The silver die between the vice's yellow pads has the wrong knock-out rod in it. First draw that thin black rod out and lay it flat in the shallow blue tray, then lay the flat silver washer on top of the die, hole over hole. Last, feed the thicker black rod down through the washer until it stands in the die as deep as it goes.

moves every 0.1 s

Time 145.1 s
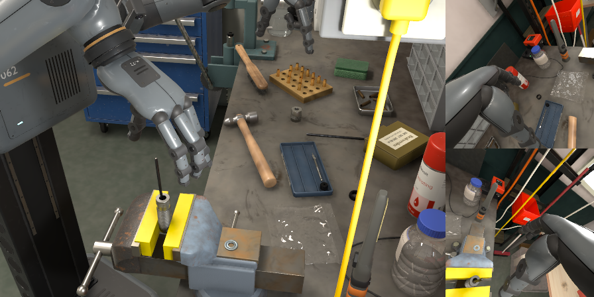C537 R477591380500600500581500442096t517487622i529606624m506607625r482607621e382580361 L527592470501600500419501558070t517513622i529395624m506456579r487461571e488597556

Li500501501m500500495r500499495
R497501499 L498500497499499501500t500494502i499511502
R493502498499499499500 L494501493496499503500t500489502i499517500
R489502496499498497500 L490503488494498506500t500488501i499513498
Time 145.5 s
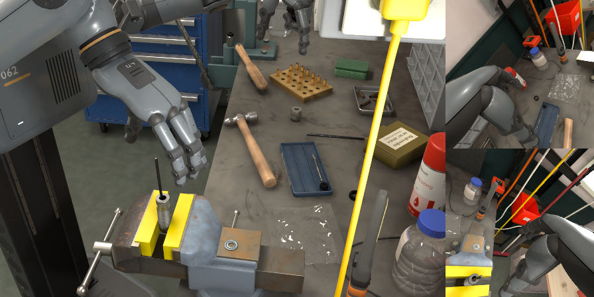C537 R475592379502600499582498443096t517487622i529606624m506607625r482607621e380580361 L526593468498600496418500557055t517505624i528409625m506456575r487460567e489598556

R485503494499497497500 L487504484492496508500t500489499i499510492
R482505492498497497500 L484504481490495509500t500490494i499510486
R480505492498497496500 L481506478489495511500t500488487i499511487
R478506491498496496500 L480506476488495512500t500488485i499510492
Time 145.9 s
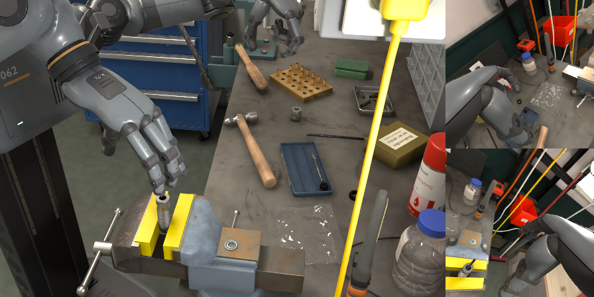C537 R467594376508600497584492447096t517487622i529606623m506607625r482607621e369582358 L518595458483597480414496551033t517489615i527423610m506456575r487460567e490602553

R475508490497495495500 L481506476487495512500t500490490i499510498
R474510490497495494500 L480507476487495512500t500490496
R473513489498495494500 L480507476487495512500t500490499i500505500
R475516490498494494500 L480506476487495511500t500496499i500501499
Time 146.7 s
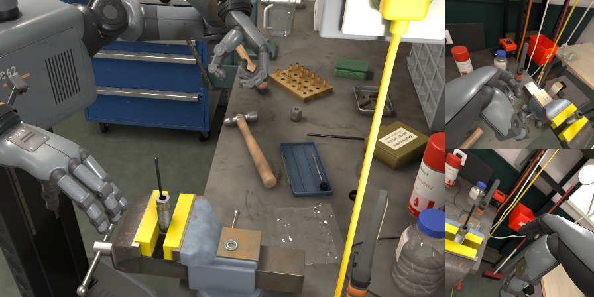C537 R448607367526596490589472463096t517487622i529606623m506607625r482607621e328577370 L499600435459570442411482542014t517476608i526435609m506456575r487460567e491617548

R489517496498497496500 L481508476488494512500t500496500
R492516497499497497500 L480508476488495512500t501494498i500506497m500500498r500500499
R494514497499497497500 L480508475487495511500t501489496i499512494m500500497r500500497
R495511497499498497500 L480509474487494511500t500500501i500498501m500500501r500500501
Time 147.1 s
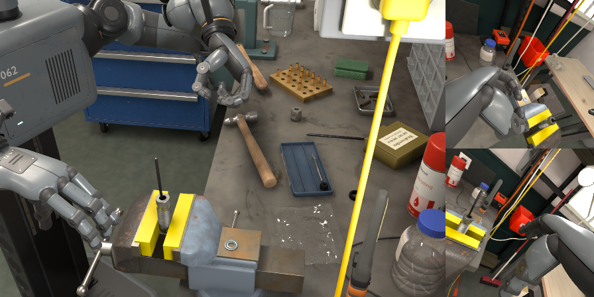C537 R445614366531594489589467468096t517487622i529606623m506607625r482607621e321570379 L490603424453549427412474539001t518467605i525443605m506456573r487460565e490626544

R496507499 L481510475487494512500m500500502r500500501
R498504500500499499500 L482511475487495512500
L483512474488495512500
L484514473488495512500
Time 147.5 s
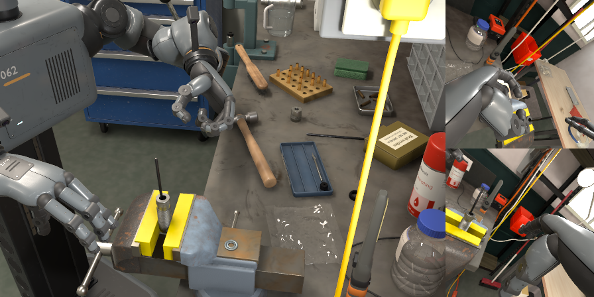C537 R444615366533594489588465469096t517487622i529606623m506607625r482607621e319569381 L482607412452525416414465538010t518472608i526435609m506456575r487460566e486638537

L485514474488495511500
L487514477489495510500
L489512480491495508500
L492509485493497507500
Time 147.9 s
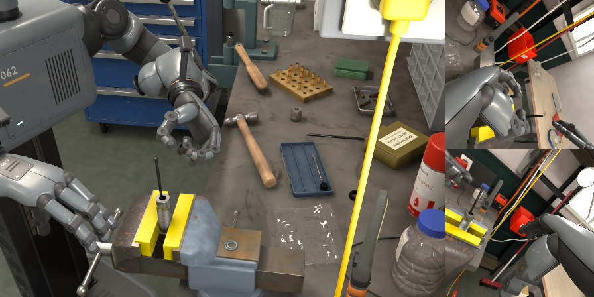C537 R444615366533594489588466469096t517487622i529606623m506607625r482607621e319569380 L477611402456505411417459538010t518472608i526435609m506456575r487460566e478652528

R500500500 L495507489495498505500
L497504494497498503500
L499501498498499501500
hold
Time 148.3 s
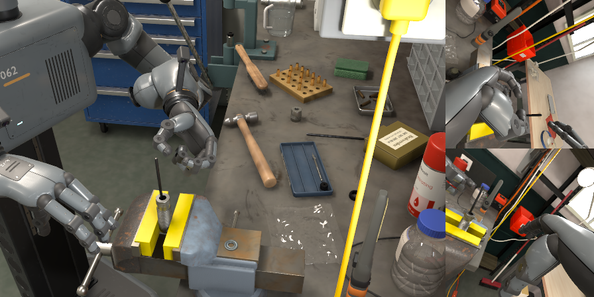C537 R444615366533594489588466469096t517487622i529606623m506607625r482607621e319569380 L476612400457500410418458539010t518472608i526435609m506456575r487460566e474656525

hold
L494501495499500498500t500497500i500504500
L489502489498500497500t500497499i500502499m500500499
L488501486498500497500t500498500i500502500
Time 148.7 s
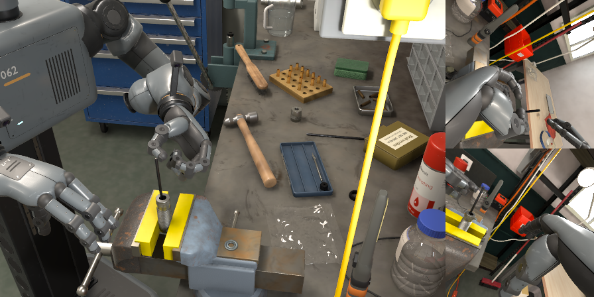C537 R444615366533594489588466469096t517487622i529606623m506607625r482607621e319569380 L473613397457499410417461540007t518470608i525437609m506456575r487460566e473658523

L489501487498500498500t500499499i500502499
L492501489499500499500t500497498i500504498m500500498r500500498
L494500492t500502500i500501500m500500501r500500501
L497500496t500499500i500502500m500501500r500500499
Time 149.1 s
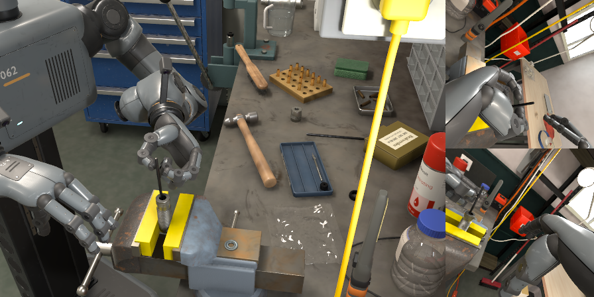C537 R444615366533594489588466469096t517487622i529606623m506607625r482607621e319569380 L469613392457499410416463540005t518469607i525440608m506456574r487460566e471659518

Lt500500501i500498501m500500501r500500501
Lt500498500i500501500
Lt500498501i500502501
Lt500496500i500504500
Lt500496500i500504500
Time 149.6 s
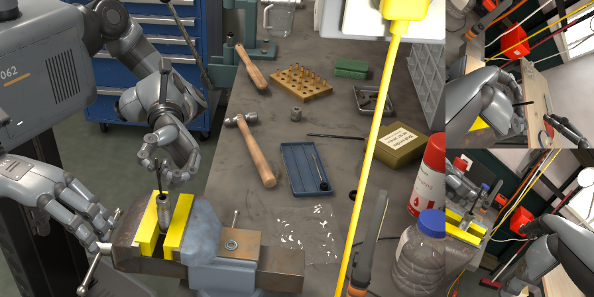C537 R444615366533594489588466469096t517487622i529606623m506607625r482607621e319569380 L469613392457499410416463540001t518467608i525442609m506456575r487460567e471659517

Lt500496500i500505500
Lt500497500i500504500
Lt500497500i500505500
Lt500497500
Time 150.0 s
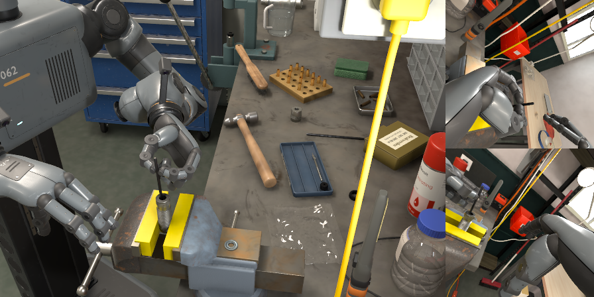C537 R444615366533594489588466469096t517487622i529606623m506607625r482607621e319569380 L469613392457499410416463540000t518463608i524447609m506456575r487460567e471659517

Lt500499500i500500501
Lt500499499i500502498
Lt501496497i500505496m500500497r500500497
Lt501494496i500507495
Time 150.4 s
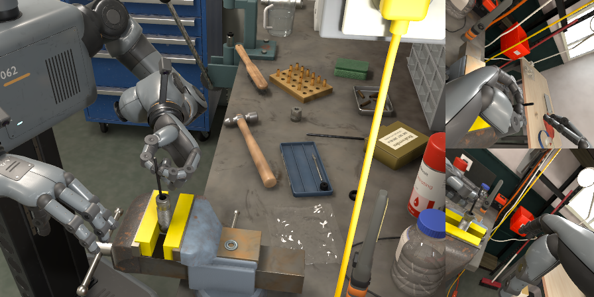C537 R444615366533594489588466469096t517487622i529606623m506607625r482607621e319569380 L469613392457499410416463540000t518462607i524448609m506456574r487460566e471659517

Lt501494497m500500497r500500497
Lt501495498i500506496m500500497r500500497
Lt501498500i500504498m500500497r500500497
Lm500500497
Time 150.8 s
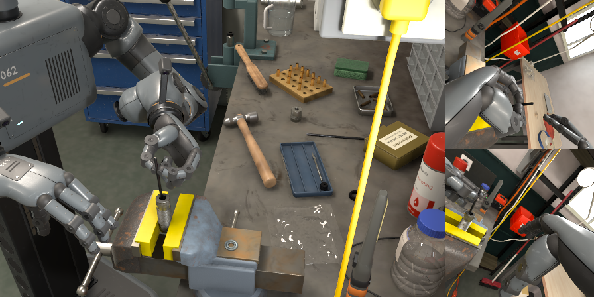C537 R444615366533594489588466469096t517487622i529606623m506607625r482607621e319569380 L469613392457499410416463540000t517461607i524448609m506456570r487460562e471659517

L500498500r500499499
L501490499e508493496
L501481499501500501500
L501476499
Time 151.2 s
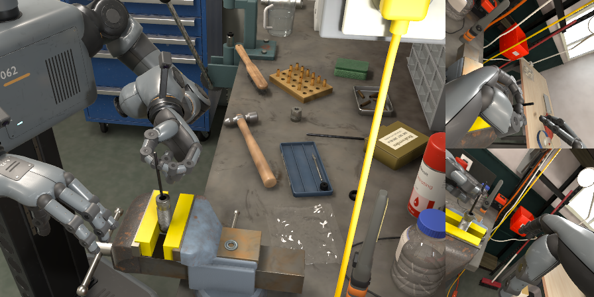C537 R444615366533594489588466469096t517487622i529606623m506607625r482607621e319569380 L470609392457499410417462540000t518462607i524448609m506456568r487459561e474657515

L501473499501500502500
L501471499502500502500
L501470499502500502500e514482484
L501471499e514481486
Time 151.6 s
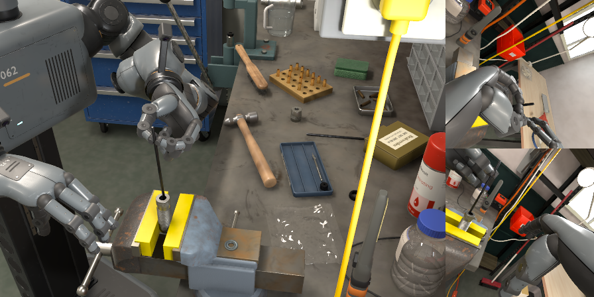C537 R444615366533594489588466469096t517487622i529606623m506607625r482607621e319569380 L470597391457500410418459539000t518462607i524448609m506456568r487459561e479650508

L503473501501500501500
L509483508505499499500
L517494517509498498500
L524506525512497497500
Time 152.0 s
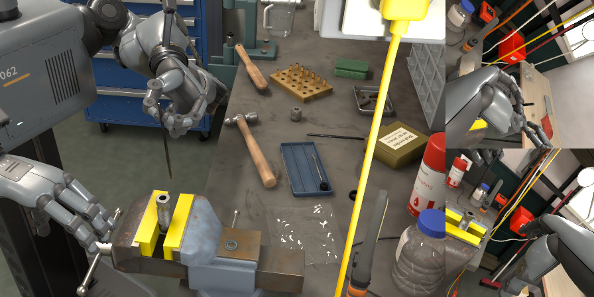C537 R444616366533594489588466469096t517487622i529606623m506607625r482607621e319569380 L474590394459507409417456535000t518462607i524448609m506456568r487459561e485643507

L529514530515496497500
L531517532517496496500
L531518531518496496500
L531518530518495496500e510484525
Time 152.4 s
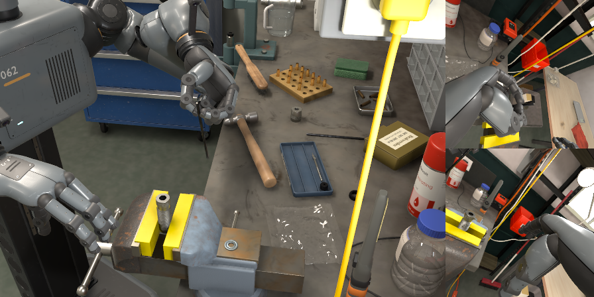C537 R444615366533594489588466469096t517487622i529606623m506607625r482607621e319569380 L488598408465531411413454518000t518462607i524448609m506456568r487459561e489638517

L532518530517495496500
L532518531517496496500
L532519531518496496500
L531519530518496496500
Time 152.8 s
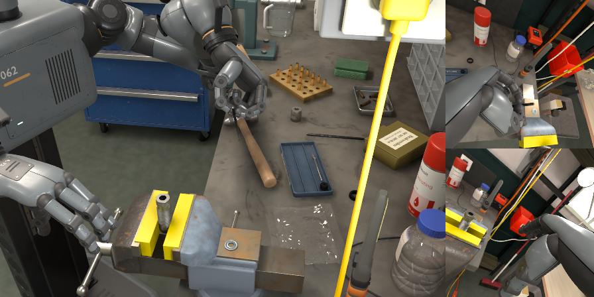C537 R444615366533594489588466469096t517487622i529606623m506607625r482607621e319569380 L502607422474555421410457500000t518462607i524448609m506456568r487459561e492632527

L530520529518495496500
L529522528517495496500
L528523526517495497500e503480520
L527525525518495497500e504475521
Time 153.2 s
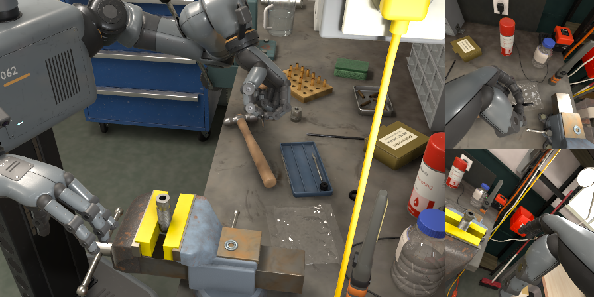C537 R444615366533594489588466469096t517487622i529606623m506607625r482607621e319569380 L515617435483575437408464483000t518462607i524448609m506456568r487459561e493626535

L527527525518495496500e502481515
L525530523517496497500
L524531522517496497500
L524534521518495497500
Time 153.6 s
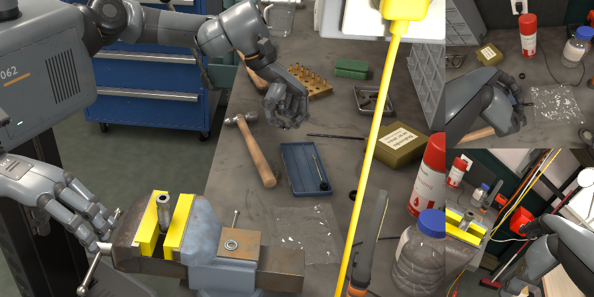C537 R444615366533594489588466469096t517487622i529606623m506607625r482607621e319569380 L527631446490590458408475469000t518462607i524448609m506456568r487459561e493620540

L523534520518495497500
L522535520517495497500
L522536520517495497500
L521537518516495497500
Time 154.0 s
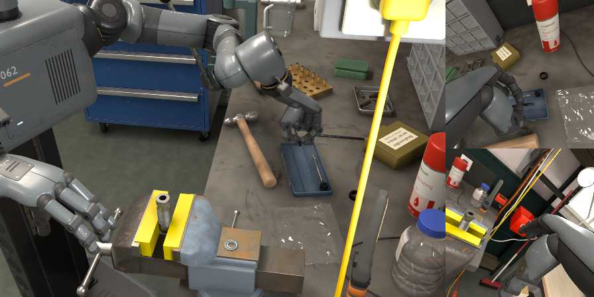C537 R444615366533594489588466469096t517487622i529606623m506607625r482607621e319569380 L538647456496598483411489457000t518462607i524448609m506456568r487459561e493620539

L519537516514496497500
L513535512511497497500e500505495
L507531507506498498500e499506497
L503524503503499499500e498506499
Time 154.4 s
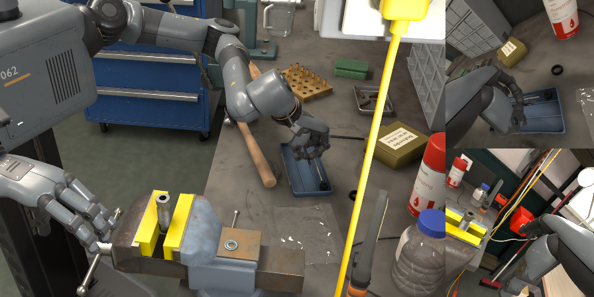C537 R444615366533594489588466469096t517487622i529606623m506607625r482607621e319569380 L544662462500600499413500451000t518462607i524448609m506456568r487459561e493623537

L501518501
L500509500
hold
hold
